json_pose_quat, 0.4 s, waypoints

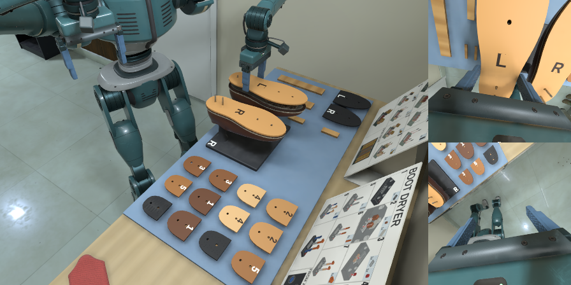R 329 -226 389, 0 0 -100, 0 -100 0, 110. L 378 230 195, 1 1 -100, 30 -95 0, 79. Base. Camera 1035 -387 786, -59 41 -70, 57 82 0
{"right": {"position": [0.329, -0.226, 0.389], "rotation": [0.000, -1.000, 0.000, 0.000], "gripper": 0.110}, "left": {"position": [0.378, 0.230, 0.195], "rotation": [0.003, -0.989, -0.150, -0.006], "gripper": 0.079}, "base": [0.000, 0.000, 0.000]}

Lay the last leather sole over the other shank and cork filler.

{"left": {"position": [0.378, 0.230, 0.177], "rotation": [0.003, -0.989, -0.150, -0.007], "gripper": 0.068}}
